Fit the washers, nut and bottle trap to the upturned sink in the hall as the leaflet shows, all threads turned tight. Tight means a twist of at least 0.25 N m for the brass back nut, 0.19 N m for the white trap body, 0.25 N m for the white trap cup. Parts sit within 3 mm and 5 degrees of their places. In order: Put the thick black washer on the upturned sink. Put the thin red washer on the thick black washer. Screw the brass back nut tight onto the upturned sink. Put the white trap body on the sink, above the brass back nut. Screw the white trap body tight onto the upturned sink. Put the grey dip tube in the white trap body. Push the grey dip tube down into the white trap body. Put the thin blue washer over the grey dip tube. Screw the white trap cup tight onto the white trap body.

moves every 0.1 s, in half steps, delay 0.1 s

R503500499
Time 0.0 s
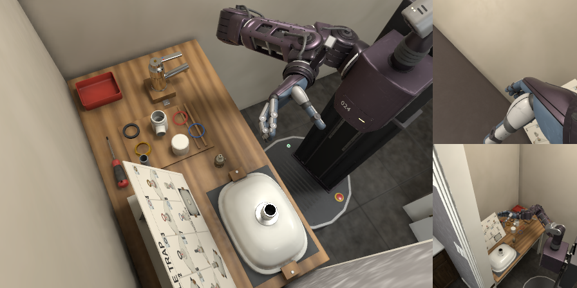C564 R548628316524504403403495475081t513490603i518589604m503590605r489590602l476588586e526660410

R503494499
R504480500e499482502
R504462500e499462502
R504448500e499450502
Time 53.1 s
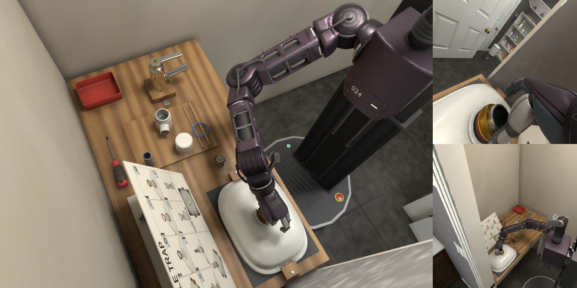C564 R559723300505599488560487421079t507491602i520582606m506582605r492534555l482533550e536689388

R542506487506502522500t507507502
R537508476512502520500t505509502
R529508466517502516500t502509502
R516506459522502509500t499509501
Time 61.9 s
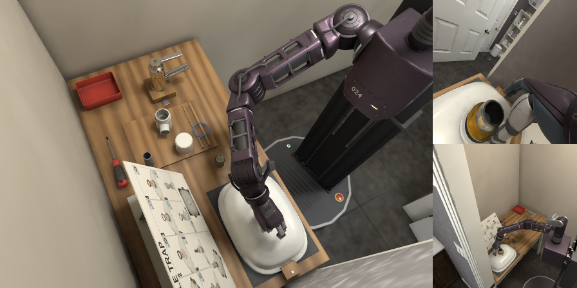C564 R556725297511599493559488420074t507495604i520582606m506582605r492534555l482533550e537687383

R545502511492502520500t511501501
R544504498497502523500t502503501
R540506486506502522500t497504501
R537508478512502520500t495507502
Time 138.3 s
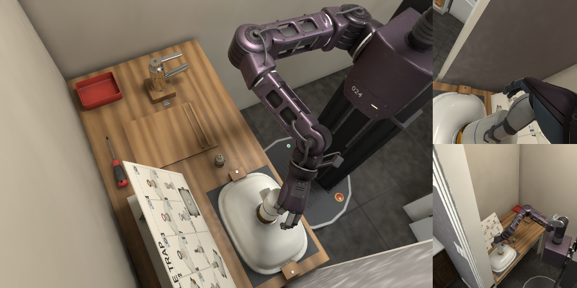C564 R560696296487599496483493402071t516495604i520579605m505579605r492534555l482533550e532646379

R490508460522502498500t496509501
R482508465519500490500t494507500e523494464
R471508469517500485500t492505500e514506475
R463506479511500483500t491502500e504514491
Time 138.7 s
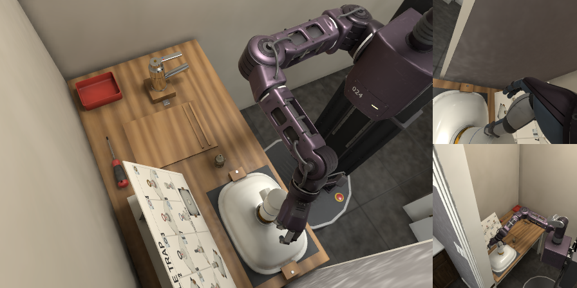C564 R559697288491599510482508402064t519503605i520579605m505579605r492534555l482533550e538644369

R459504490506500481500t490499500
R458502503500500478500t490495499
R460500514494500478500t492492499
R466498525488502482500t494490498
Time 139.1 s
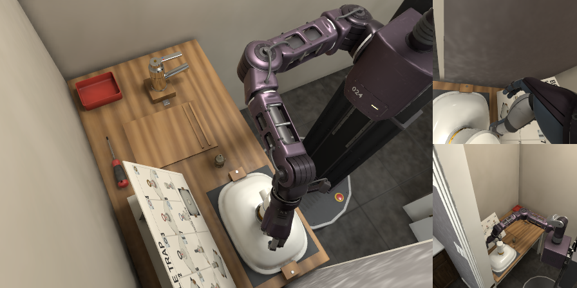C564 R552698286504599513483514402059t512507606i520579605m505579605r492534555l482533550e538647368

R473496535484502485500t495487498
R483496543480500490500t495483497
R489496549478500496500t493478496
R502494548480500503500t497475495
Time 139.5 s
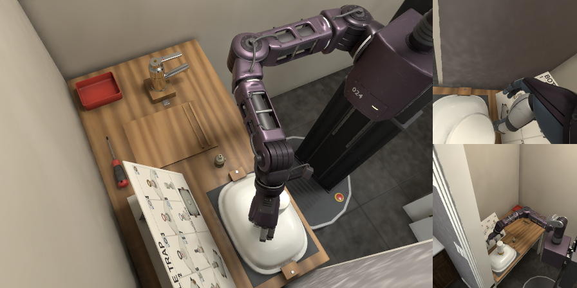C564 R547697291513599502483504402060t506507605i520579605m505579605r492534555l482533550e532651378

R518490542480500507500t503483496
R526492527485500511500t505497500
R526496517489502511500t505508503e494496521
R522500515498496510500t504511503e497486512
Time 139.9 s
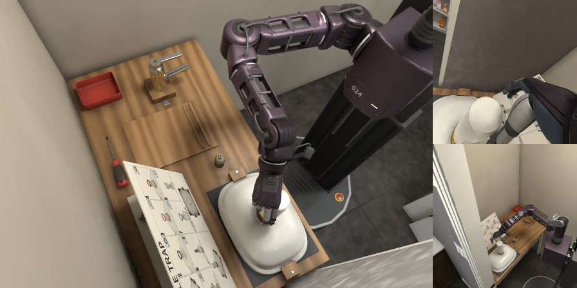C564 R550696299507599489482490402078t509489602i520579605m505579605r492534555l482533550e527652389

R518502524508486507500
R521504523516478509500t504507501
R525504512518476509500t502503500
R523504501516480509500t501501500
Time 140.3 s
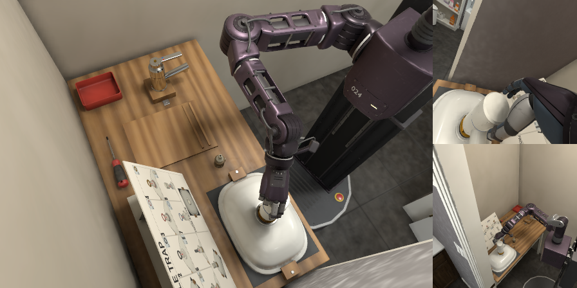C564 R553696303502600495493495400067t512499604i520579605m505579605r492534555l482533550e527649391

R515500495509488504500t500499500
hold
hold
hold
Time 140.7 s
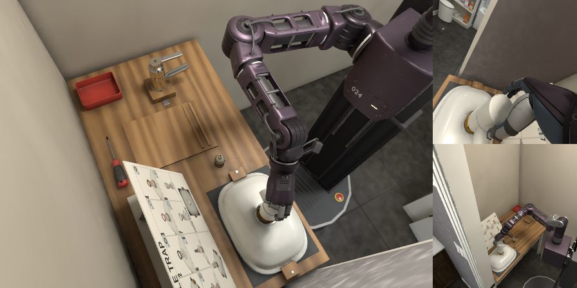C564 R555697303500600501500501400068t513499604i520579605m505579605r492534555l482533550e528647387

Rt500505500i500494500m500495500
hold
Rt500505500i500495500m500495500
Rt500505500i500494500m500495500
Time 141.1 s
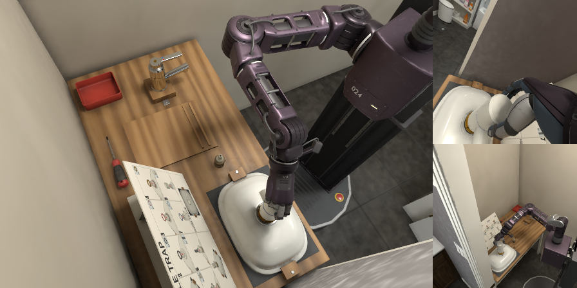C564 R555697303500600500500500400059t513503604i520574605m505575605r492534555l482533550e528647387

Rt500505500m500495500
Rt500501500i500495500m500495500
Rt500502500i500499500m500499500
Rt500512500i500495500m500496500r500500499l500500499
R504500501t501524497i499490499m500491498r500500497l501500498
Rt502530495i499486498m500487497
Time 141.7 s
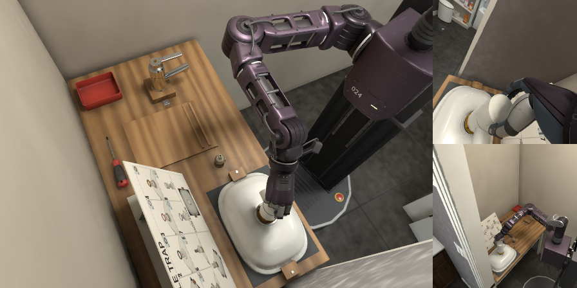C564 R555697303500600500500500400053t513505604i520571605m505571605r492534555l482533550e528648387

R503500499499512502500t502528495r500500498l501500498
R503500499499532502500t502529495i499484498m500486497r500500498l501500498
R503500499500548500500r500500498
R503500499500556500500t506529495r500500498l500500498
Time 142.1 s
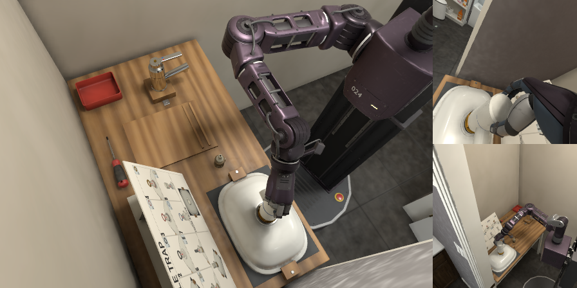C564 R555697303500600500491500400050t510507604i521570605m506570605r492534552l483533547e529647387

R500498500500546500500
Rt511529495m498485497r499500498l500500498
R500498500500508500500
Rt513529495r500501498l500501499
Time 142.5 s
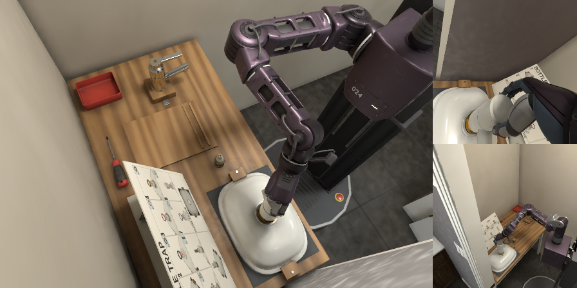C564 R556697303500600500464500407050t507507604i522569605m506571605r492534550l483533545e530647383

hold
Rt510523497i497489499m499489498
Rt503508500i499496500m500496500r500499500
Rt499499500i500501500m500501500r500499501l500499500
Rt499497500i500503500m500503500
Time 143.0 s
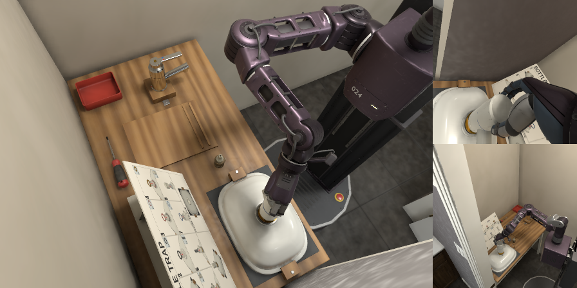C564 R555697303500600500464500407052t508506604i522570605m506571605r492534548l482534544e530646383

Rt500496500i500505500m500505500
Rt502486499i499516500m500516500r499500503l500500502
Rt504488500i499513500m499512500r500500503l500500503
Rt504493500r500499503l500500505
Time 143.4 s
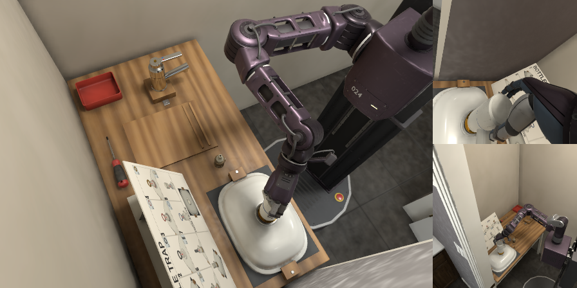C564 R555697303500600500463500407074t509496604i522583606m506582606r492534550l482533545e530646383

Ri499501500r500500502l500500503
R503496499i499500500r500500502l500500502
R503492499l501500501
R504476500r500500502
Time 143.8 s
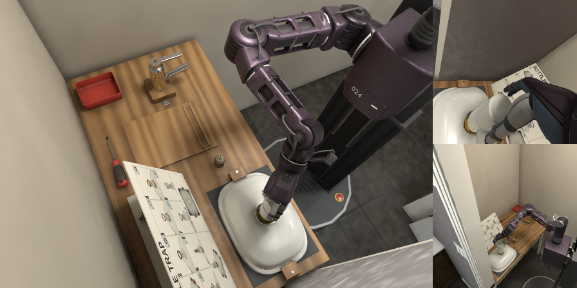C564 R555696303500600500463500407081t512493604i520586605m505586605r492533553l482533549e530646383

R505456504
R505436515l500500501e503454514
R505426532e501444530
R505432562e495438561
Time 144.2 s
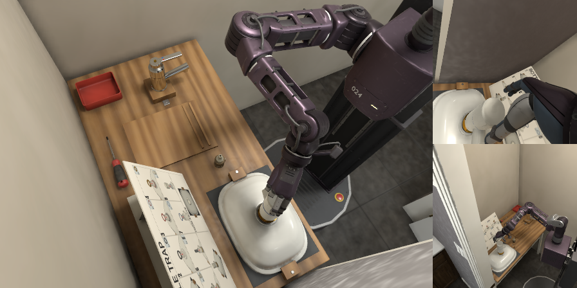C564 R555687304500600500463500407080t512493604i520586605m505586605r492533555l482532550e530642385

R506442588e493446581
R505456595e496456587
R505466584e503460579
R506476561e506468561
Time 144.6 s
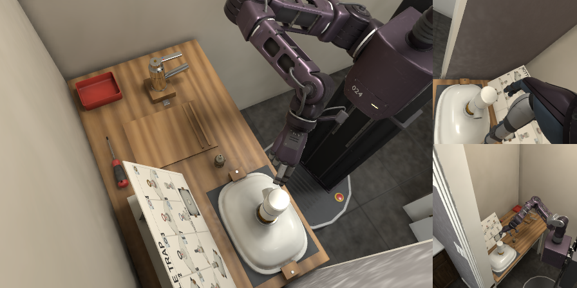C564 R556676321500600500463500407080t512493604i520586605m505586605r492533555l482532550e529631399

R507484537
R504492517
R502496505
hold
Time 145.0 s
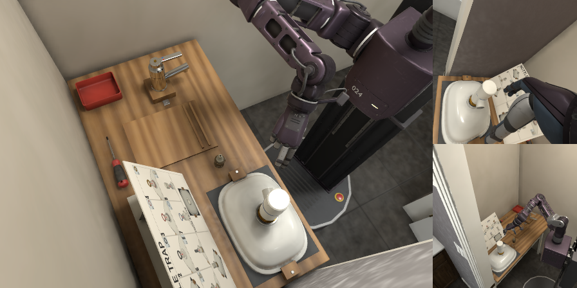C564 R556674328500600500463500407080t512493604i520586605m505586605r492533555l482532550e530627408

hold
hold
hold
hold
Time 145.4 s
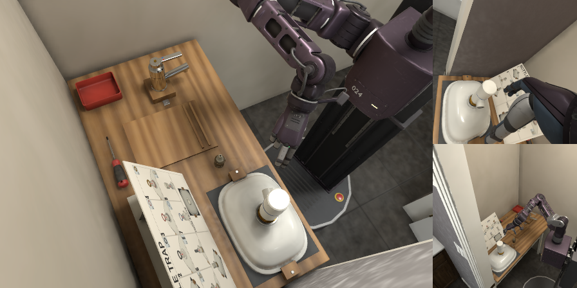C564 R556673328500600500463500407080t512493604i520586605m505586605r492533555l482532550e530627408

hold
hold
hold
hold
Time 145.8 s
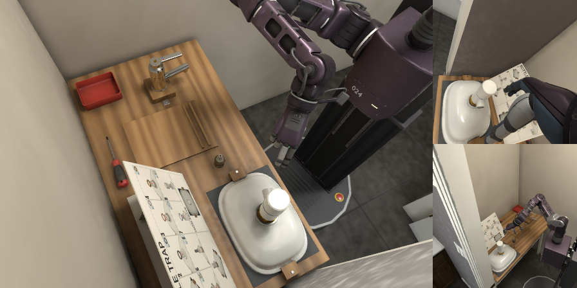C564 R556673328500600500463500407080t512493604i520586605m505586605r492533555l482532550e530627408

done
